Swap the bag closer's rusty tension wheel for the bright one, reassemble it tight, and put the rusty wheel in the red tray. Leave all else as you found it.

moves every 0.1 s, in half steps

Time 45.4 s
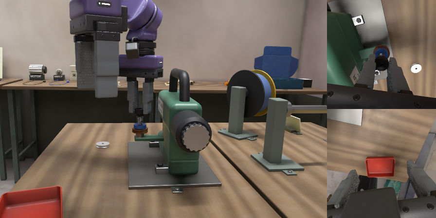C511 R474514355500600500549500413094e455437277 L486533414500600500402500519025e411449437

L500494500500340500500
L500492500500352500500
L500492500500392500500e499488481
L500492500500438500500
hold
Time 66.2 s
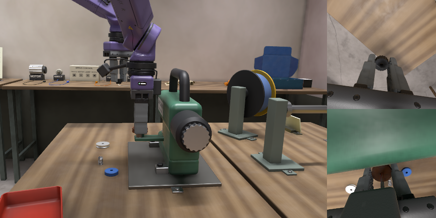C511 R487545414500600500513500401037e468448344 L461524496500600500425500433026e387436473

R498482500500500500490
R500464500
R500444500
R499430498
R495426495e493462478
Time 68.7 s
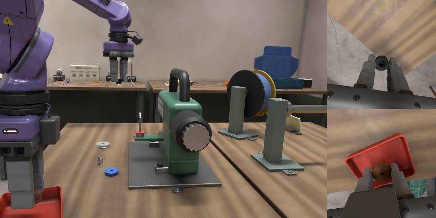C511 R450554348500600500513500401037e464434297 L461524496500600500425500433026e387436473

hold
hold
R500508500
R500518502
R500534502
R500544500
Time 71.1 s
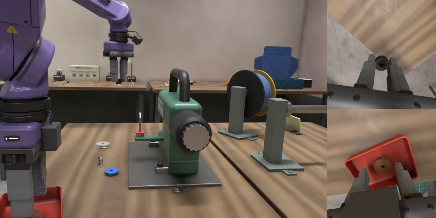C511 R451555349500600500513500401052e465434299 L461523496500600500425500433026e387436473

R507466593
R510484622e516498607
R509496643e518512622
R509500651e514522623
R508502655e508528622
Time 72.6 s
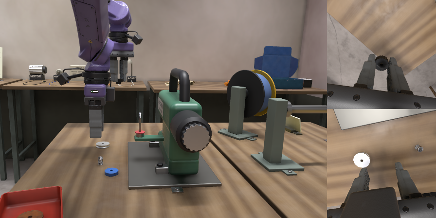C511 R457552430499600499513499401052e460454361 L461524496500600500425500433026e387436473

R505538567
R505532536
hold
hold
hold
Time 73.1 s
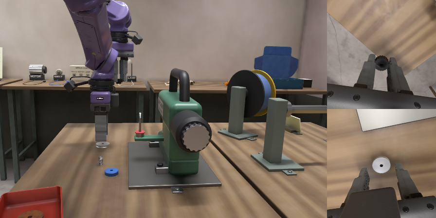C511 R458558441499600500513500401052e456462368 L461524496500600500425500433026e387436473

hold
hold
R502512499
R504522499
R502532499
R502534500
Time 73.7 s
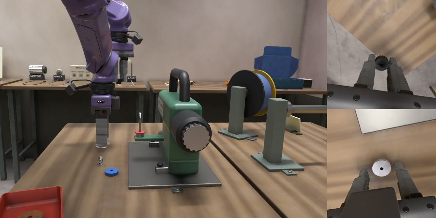C511 R458561441500600500513500401052e456464368 L461524496500600500425500433026e387436473

R500524500
R500514500
hold
hold
hold
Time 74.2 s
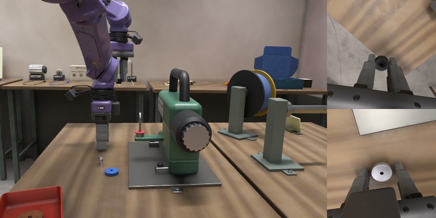C511 R458564441500600500513500401052e455466369 L461524496500600500425500433026e387436473

R500500500500500500460
R500500500500500500460
R500498500500500500463
hold
hold
R500488500
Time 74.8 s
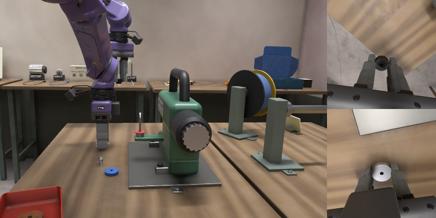C511 R458564441500600500513500401036e455466369 L461524496500600500425500433026e387436473

R500472498
R503442495e512462485
R509416488e520446472
R527398468
R545392445
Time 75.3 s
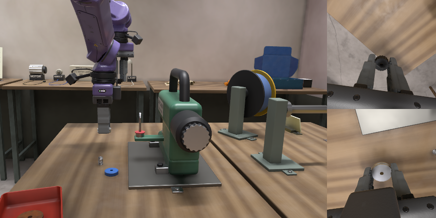C511 R461551438500600500513500401036e458458365 L461524496500600500425500433026e387436473

R561392425
R569396415e541426403
R579406411e538440400
R587420411e533456403
R593446420e527476418
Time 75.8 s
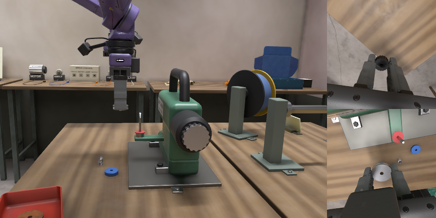C511 R475532422500600501513501401036e465444347 L461524496500600500425500433026e387436473

R589472434e523494436
R572496454e519510459
R548512473e512512478
R524514486
hold
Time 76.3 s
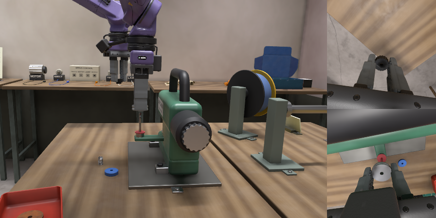C511 R487531414499600500513500401036e469444339 L461524496500600500425500433026e387436473

hold
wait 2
R500500500
hold
R500504500
R498510500
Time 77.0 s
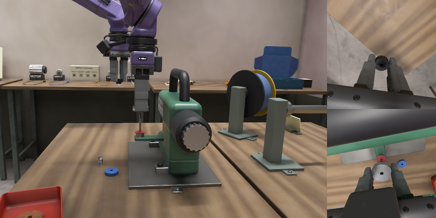C511 R487532414500600500513500401036e469444339 L461524496500600500425500433026e387436473

R498520500
R500528500
R500540500
R500552500
R500556500e506532510
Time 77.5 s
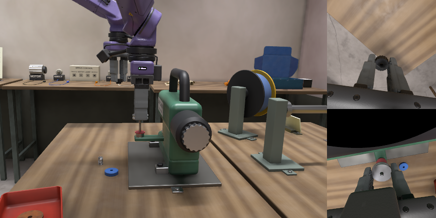C511 R487538414500600500513500401036e469447340 L461523496500600500425500433026e387436473

R500550500
R500536500
hold
hold
hold
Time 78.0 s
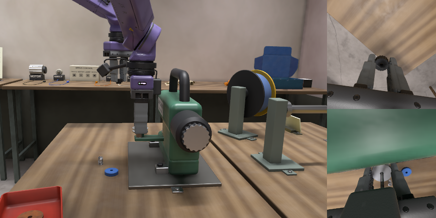C511 R487545414500600500513500401036e470451342 L461524496500600500425500433026e387436473

hold
hold
R500502500500500500512
hold
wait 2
R496498499
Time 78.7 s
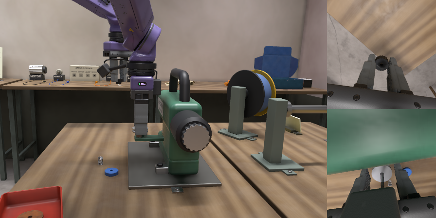C511 R487545414500600500513500401048e470451342 L461524496500600500425500433026e387436473

R486496498
R472494495
R447492489
R429494478e497468481
R432512452e503474466
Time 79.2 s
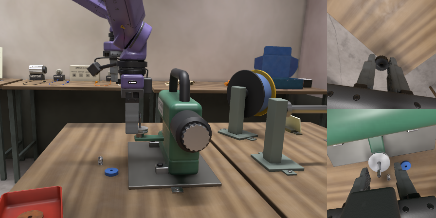C511 R480544413500600500513500401048e469448340 L461524496500600500425500433026e387436473

R450534429e510488453
R470558414e515504448
R483570413
R490568435
R493554461
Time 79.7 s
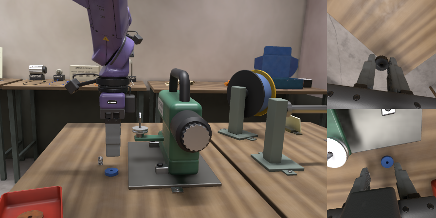C511 R473554398500600500513500401048e472448332 L461523496500600500425500433026e387436473

R496534483
hold
hold
hold
hold
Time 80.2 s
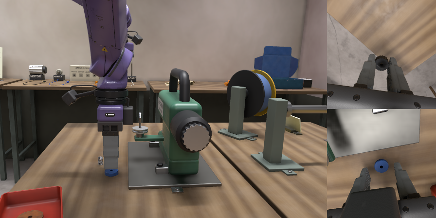C511 R473559396500600500513500401048e472449332 L461524496500600500425500433026e387436473

hold
R500510502
R500522502
R500530500
R500530500
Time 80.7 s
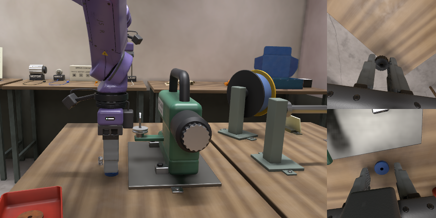C511 R473561396500600500513500401048e472451333 L461524496500600500425500433026e387436473

R500522500
hold
hold
hold
hold
R500500500500500500460
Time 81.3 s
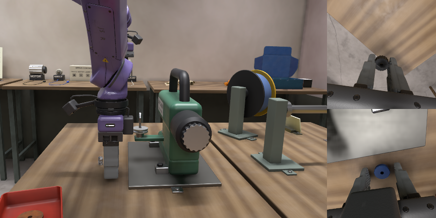C511 R473564396500600500513500401048e472452334 L461524496500600500425500433026e387436473

R500500500500500500460
R500500500500500500460
R500500500500500500490
R500494500500500500490
R500480500500500500490e501494488
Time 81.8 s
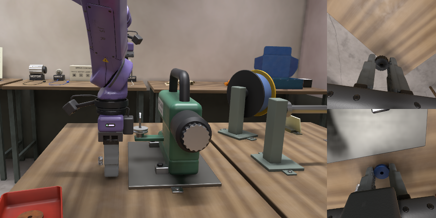C511 R473564396500600500513500401029e472452334 L461524496500600500425500433026e387436473

R500454500
R501422504
R504392516e490446475
R509372529e484440481
R519366546e483448494
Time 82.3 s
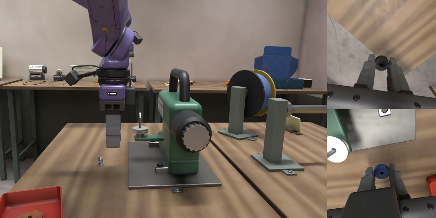C511 R474548398500600500513500401029e471444330 L461523496500600500425500433026e387436473

R530370559e481456512
R544396569e484476529
R562432574e491502545
R562470563e496520548
R550500546
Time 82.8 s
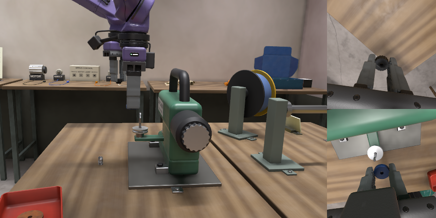C511 R484529412499600499513499401029e469441336 L461523496500600500425500433026e387436473

R532512527
R515512512
hold
hold
hold
hold
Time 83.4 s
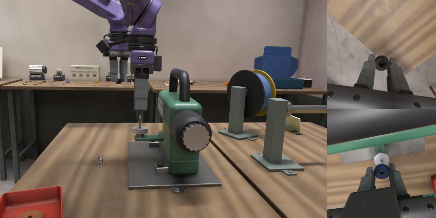C511 R487531414500600500513500401029e469443339 L461524496500600500425500433026e387436473

R500506500
R500514500
R500522500
R500528500
R500538500
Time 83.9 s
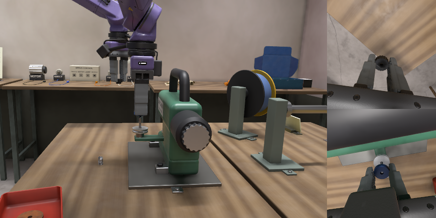C511 R487535414500600500513500401029e469445340 L461524496500600500425500433026e387436473

R500546500
R500544500e506528508
R500536500
R500524500
hold
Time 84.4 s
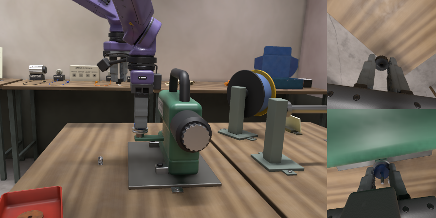C511 R487542414500600500513500401029e470449341 L461524496500600500425500433026e387436473

hold
hold
hold
R500502500500500500512
hold
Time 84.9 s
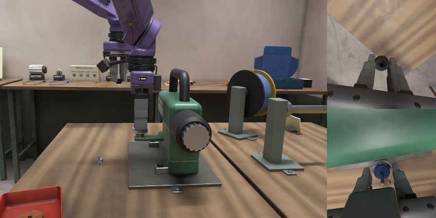C511 R487542414500600500513500401041e470449341 L461524496500600500425500433026e387436473

hold
hold
R496498499
R488496497
R476494496
R453492492
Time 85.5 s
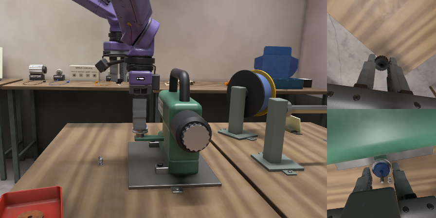C511 R485542414500600500513500401041e470449341 L461524496500600500425500433026e387436473

R429494488
R410514481e493474494
R403538475e496488501
R414562474e500508508
R431574478
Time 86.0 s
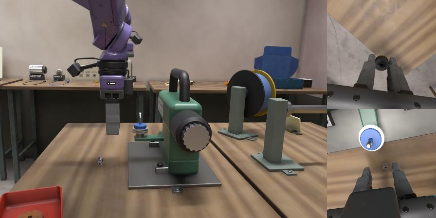C511 R469546411500600500513500401041e468445341 L461523496500600500425500433026e387436473

R456566485
R475552492
R489530495
hold
hold
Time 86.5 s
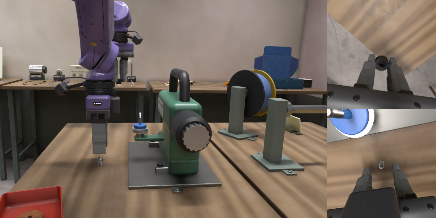C511 R464556409500600500513500401041e468448344 L461524496500600500425500433026e387436473

R500502500
hold
hold
R500506500500500500487
R500514500
R502528500
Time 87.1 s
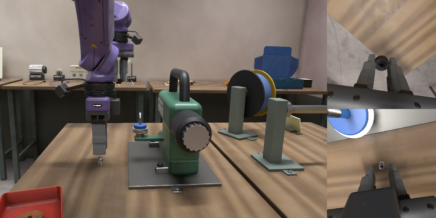C511 R464557409500600500513500401028e468449344 L461524496500600500425500433026e387436473

R502536500
R502536500
R500530500
R500518500
hold
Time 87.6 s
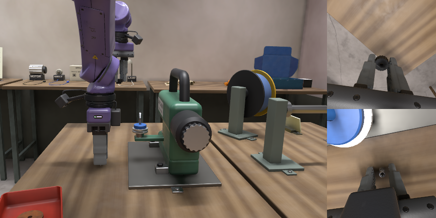C511 R464563409500600500513500401028e468452346 L461524496500600500425500433026e387436473

hold
hold
hold
R500500500500500500472
hold
hold
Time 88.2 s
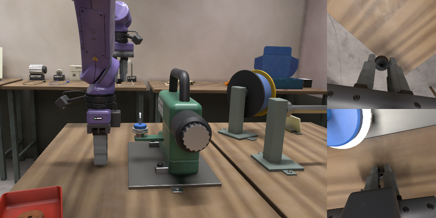C511 R464564409500600500513500401011e468452347 L461524496500600500425500433026e387436473

R498500500
R498494500e504504493
R498482500e503494488
R502456500
R506422501
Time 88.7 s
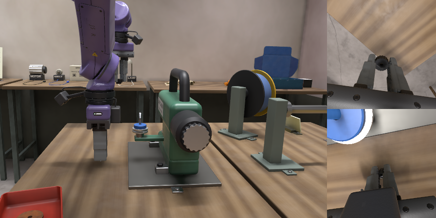C511 R464560409500600500513500401011e469451345 L461524496500600500425500433026e387436473

R516392504e497442464
R529372507e496440458
R547366512e496448460
R566372517e494458467
R582396519e497478481
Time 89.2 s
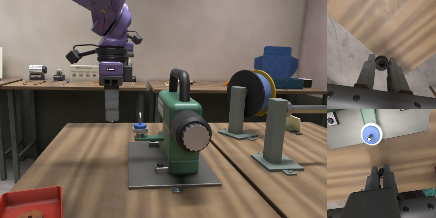C511 R472535411500600500513500401011e468440338 L461524496500600500425500433026e387436473

R595432522e501502496
R590470519
R568500515
R541514508
hold
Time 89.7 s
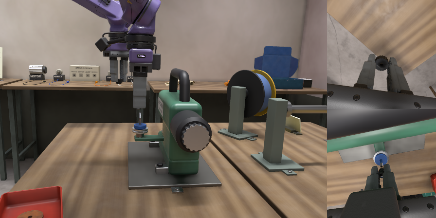C511 R487531414500600500513500401011e468443339 L461524496500600500425500433026e387436473

hold
hold
hold
hold
R500508500
R500516500
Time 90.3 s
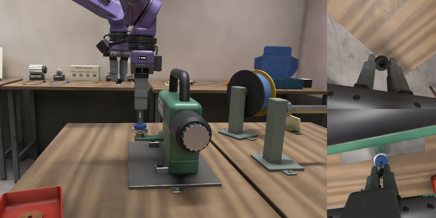C511 R487531414500600500513500401011e468443339 L461524496500600500425500433026e387436473

R500528500
R500536500
R500540500
R500538500
R500528500
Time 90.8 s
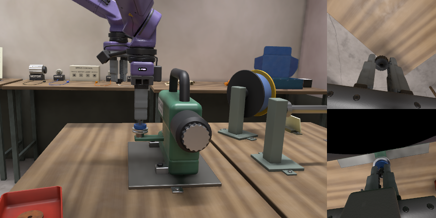C511 R487538414500600500513500401011e469446341 L461524496500600500425500433026e387436473

hold
hold
hold
R498502500500498500537
hold
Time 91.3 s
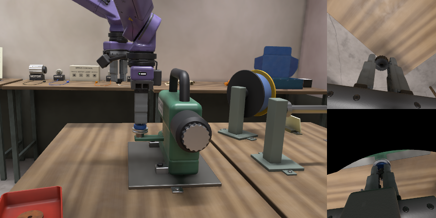C511 R487540414500600500513500401011e469447341 L461523496500600500425500433026e387436473

hold
hold
R498498500 L500498498
R490496498e502500492 L503500488
R478492496 L509500473
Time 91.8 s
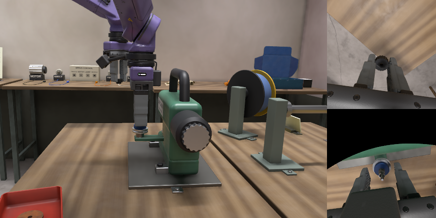C511 R486540414500600500513500401048e469447341 L461523496500600500425500433026e387436473

R457484489 L519502443
R440476476 L528502414e520488472
R439472447 L536502385
R447472416e501452424 L540502368
R462472389e502456397 L545502357
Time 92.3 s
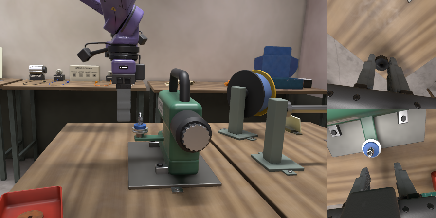C511 R477536408501600500514500401048e468440334 L466524479500600500425500433026e392433466

R473474373e500462380 L546504351
R481474363e494468370 L548504351
R482476361e486476362 L546504351
R482476359e476486358 L546504353
R481476363e469496354 L546504353
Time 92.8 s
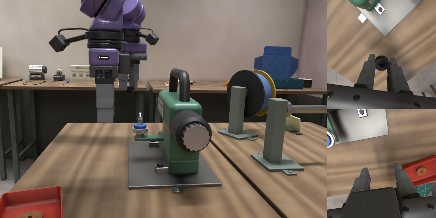C511 R472530381501600501513500401048e467434308 L475525450499600501425500433026e400433452

R483478374e463506363 L548504351
R485480389e461516377 L548506353
R487486414 L543512362
R492490442 L537518379
R494496467 L527524410
